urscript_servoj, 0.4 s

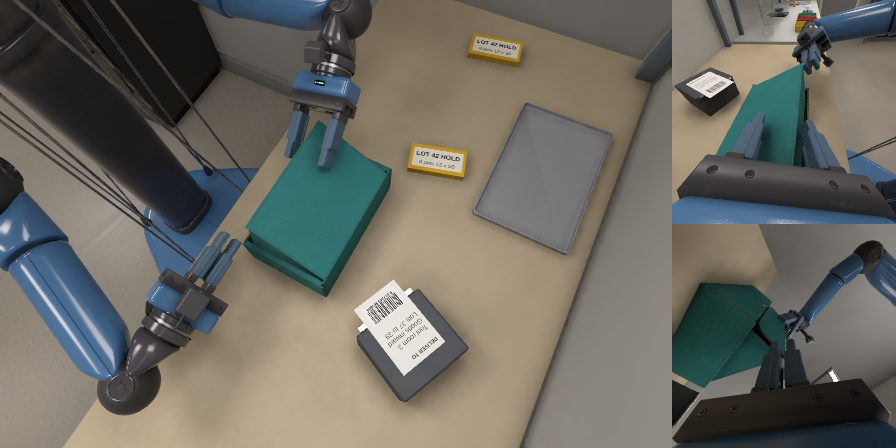R joints 21 8 66 84 -111 -68, 438 -134 126, 0 100 0, -78 0 63, 10. L joints 5 0 96 63 -88 84, 472 49 133, 16 -88 -44, -98 -7 -21, 52. Torso joints 815. Base. Camera 712 -209 679, -24 30 -92, 87 50 -7
servoj([0.3752, 0.1460, 1.1569, 1.4671, -1.9365, -1.1789]) # right
rq_move(229) # right
servoj([0.0839, 0.0026, 1.6716, 1.1034, -1.5331, 1.4702]) # left
rq_move(113) # left
set_torso([0.815])
set_base([0.000, 0.000, 0.0000])

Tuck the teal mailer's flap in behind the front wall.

servoj([0.3774, 0.1453, 1.1665, 1.4700, -1.9396, -1.1689]) # right
rq_move(228) # right
servoj([0.0828, -0.0108, 1.6731, 1.1007, -1.5139, 1.4331]) # left
rq_move(72) # left
set_base([0.000, 0.000, -0.0001])
